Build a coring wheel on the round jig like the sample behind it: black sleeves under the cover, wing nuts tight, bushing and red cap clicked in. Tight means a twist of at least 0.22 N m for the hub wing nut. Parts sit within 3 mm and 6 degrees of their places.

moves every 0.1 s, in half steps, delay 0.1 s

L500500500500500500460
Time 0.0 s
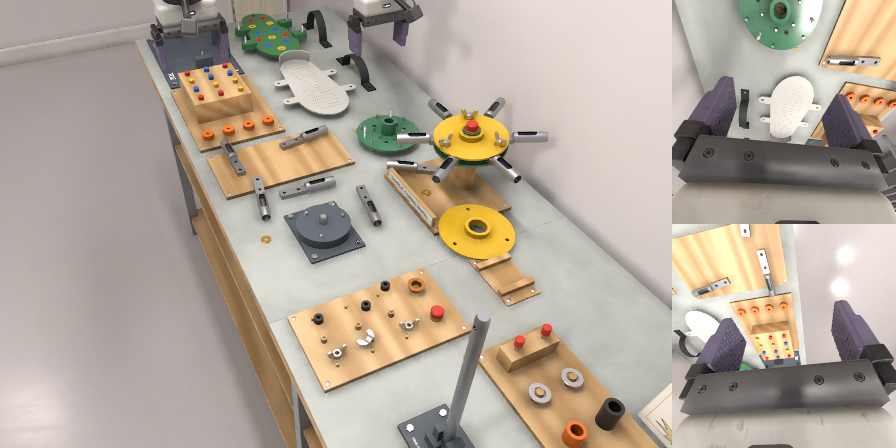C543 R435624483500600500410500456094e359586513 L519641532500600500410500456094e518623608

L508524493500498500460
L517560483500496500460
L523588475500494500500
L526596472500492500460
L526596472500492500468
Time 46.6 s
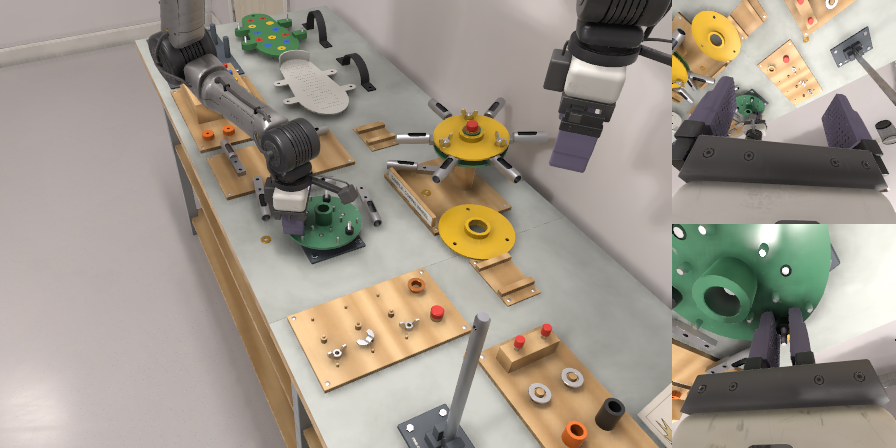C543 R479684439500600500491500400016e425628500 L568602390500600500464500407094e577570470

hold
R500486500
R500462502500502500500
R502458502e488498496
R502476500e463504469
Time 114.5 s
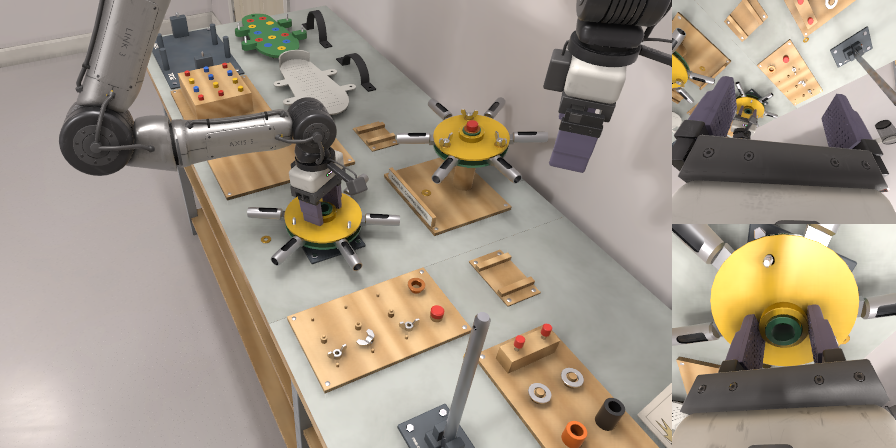C543 R492681446510599493443500418052e409626427 L568602390500600500464500407094e577570470

R498496500498502500500
R490472498500512502500
R476446492502524502475
R454434487504542504500
R434442481506558506500
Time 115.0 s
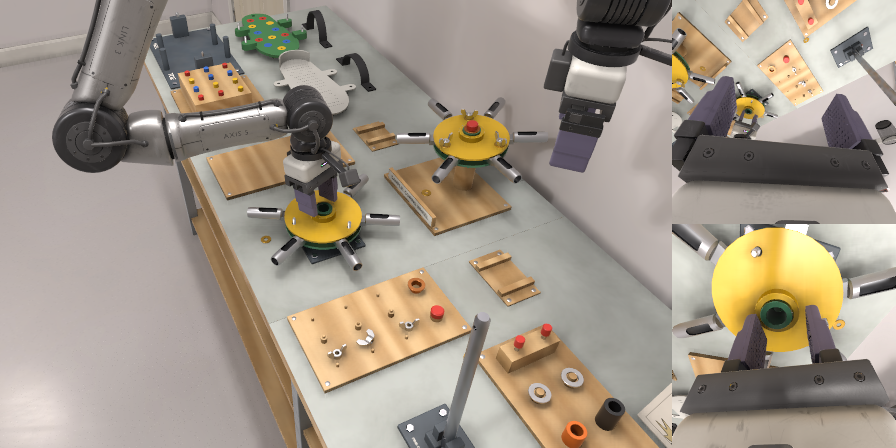C543 R488673445508599493433500425040e406625428 L568602390500600500464500407094e577570470

R420472479508566506500e430458515
R416506477508568506500
R422540479508568504500
R436564483508562504500
R460562491506542502500
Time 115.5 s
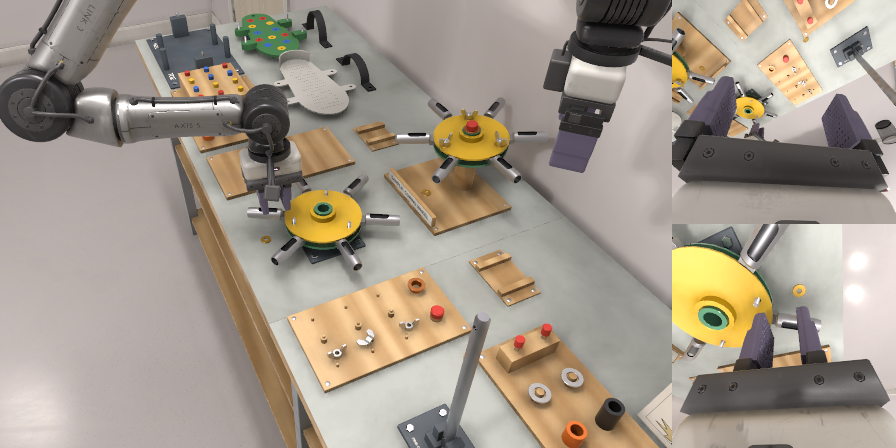C543 R469673439501600498403500475028e389615433 L567602390500600500464500407094e577570470

R482546494502522500500
R496524498
hold
hold
hold
R500512500
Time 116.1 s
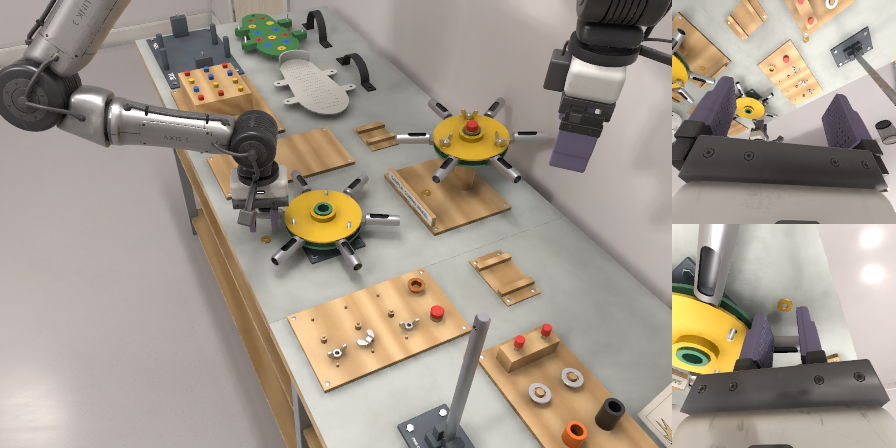C543 R465681438500600500400500490028e386614438 L568602390500600500464500407094e577570470

R500526500
R502538500
R502542500
R500540500
R498530500
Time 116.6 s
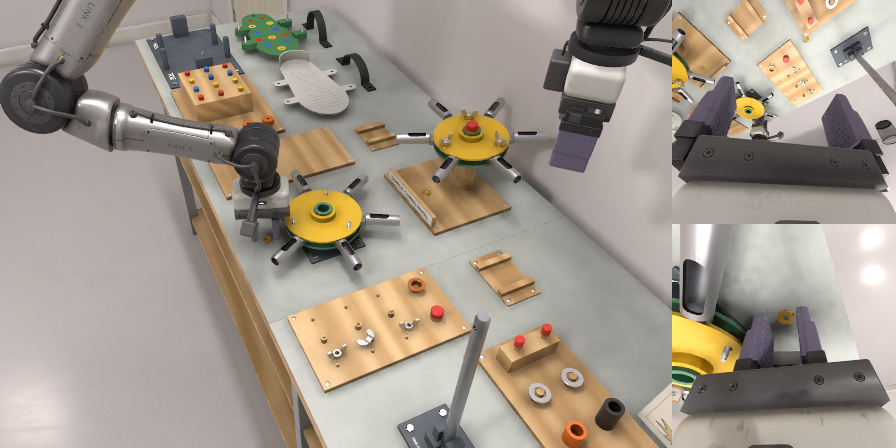C543 R465687438500600499400500490028e388616440 L568602390500600500464500407094e577570470

R500516500
hold
hold
R500500500502498500472
hold
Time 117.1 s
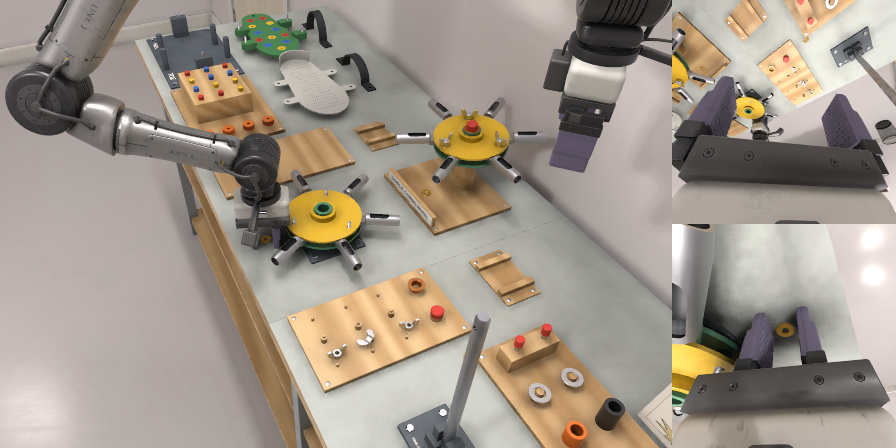C543 R465692438500600500401500490028e389617441 L568602390500600500464500407094e577570470

R500500498500500500500
hold
hold
hold
hold
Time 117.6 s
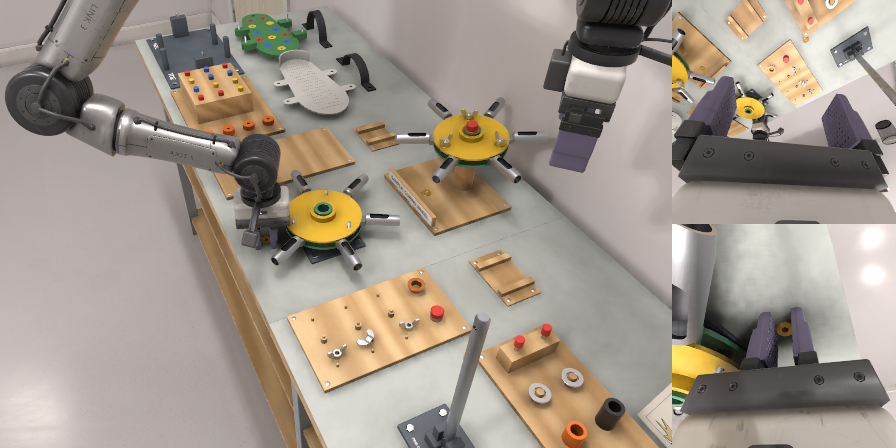C543 R465693438500600500401500489018e389617440 L568602390500600500464500407094e577570470

hold
R500468502500498500500e492490486
R502432500e486482476
R506408498500494500500e488480472
R520408498500492500500e502492476
R556434497500490502500e540526483
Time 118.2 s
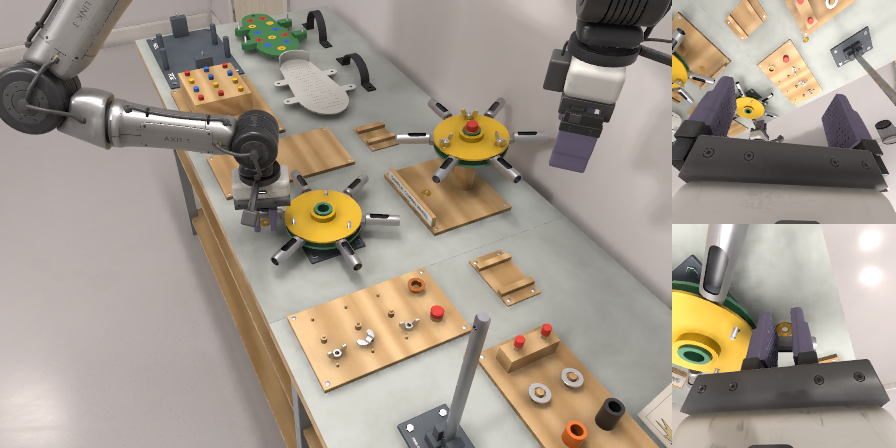C543 R466681438500600500401500487018e387614437 L567602390500600500464500407094e577570470

R592466495500490502500e580560493
R616490494500492500500e606576496
R622498494500492500500
R620500492500490500500
R614502492500490500500
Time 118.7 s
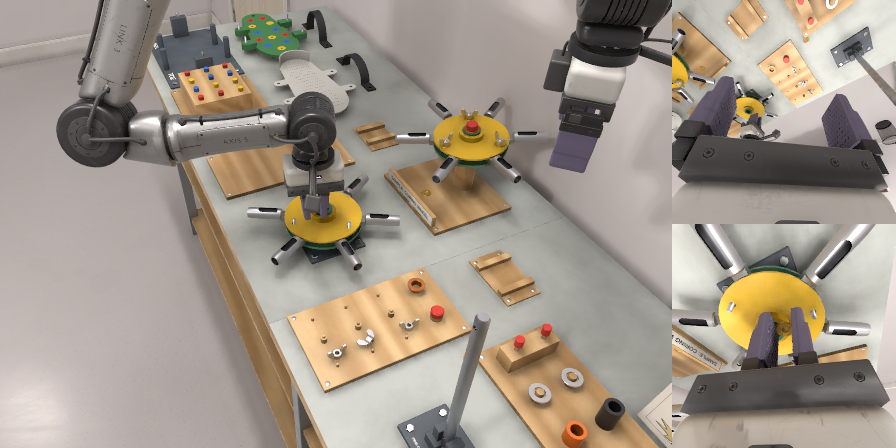C543 R491672437499600500402499478018e407627434 L567602390500600500464500407094e577570470

R574518495500494500500
R528532498
R498528500500498498500
hold
hold
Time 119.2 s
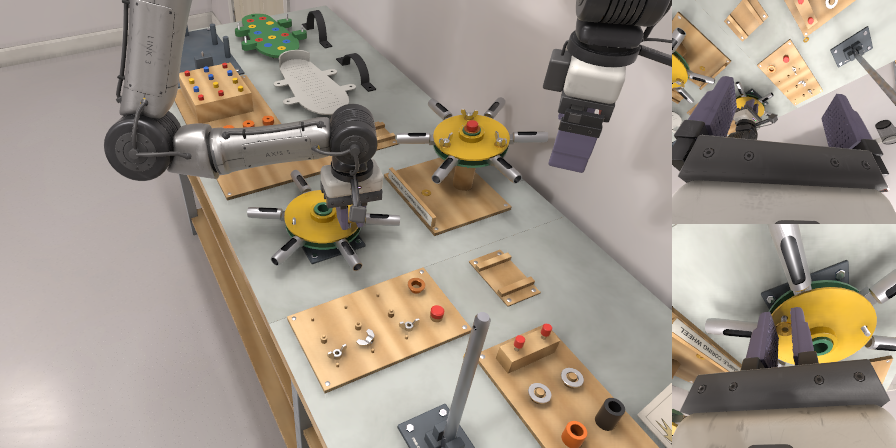C543 R504677436500600500403500474018e423634434 L567602390500600500464500407094e577570470

hold
hold
R500504500
R502508502
R504510502
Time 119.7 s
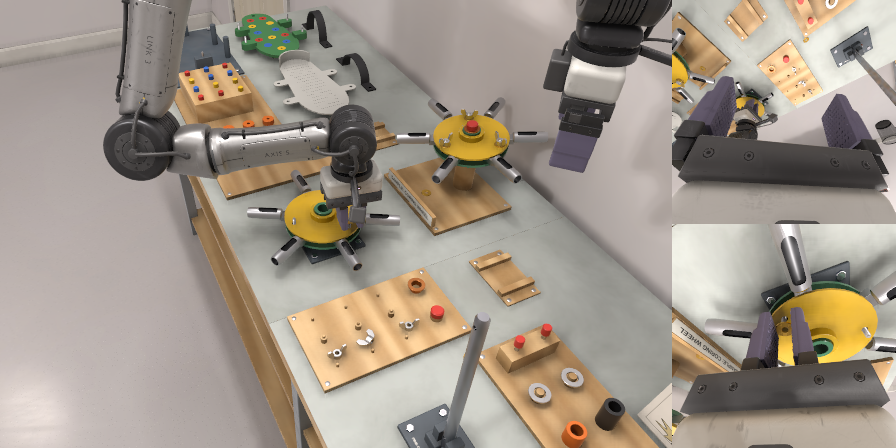C543 R504677436500600500403500474018e422633434 L568602390500600500464500407094e577570470

R502510500
R500510500
R500510500
R500510500
R500510500
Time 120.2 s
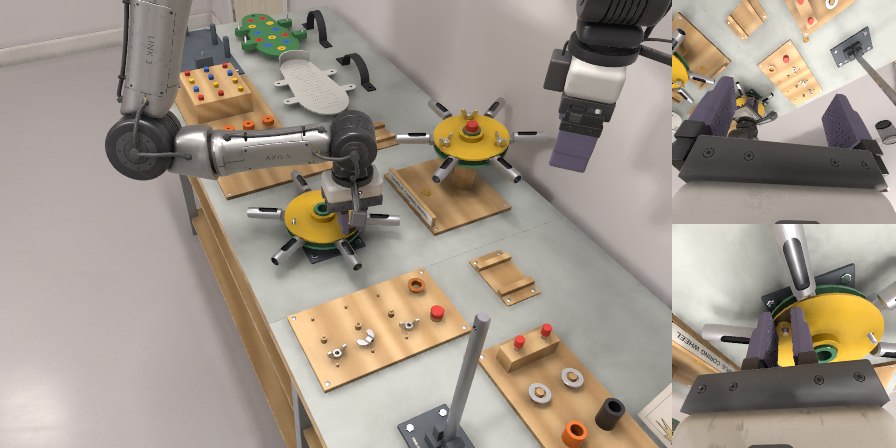C543 R504680436500600500403500474018e422634435 L568602390500600500464500407094e577570470

hold
R500502500
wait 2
R500500500500500502510
R500500500500500500505
hold
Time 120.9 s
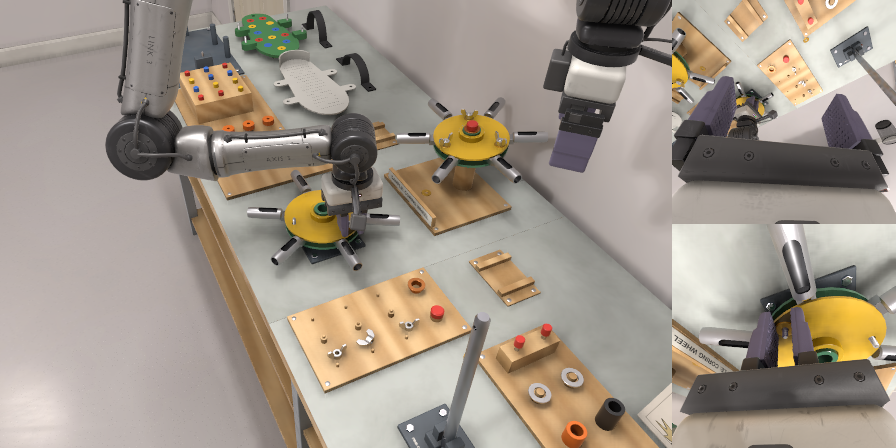C543 R504681436499600500403499474018e423634435 L568602390500600500464500407094e577570470

hold
R504492504504506502500
R510478514510516502500
R520472528520532500504
R529480542530546502500
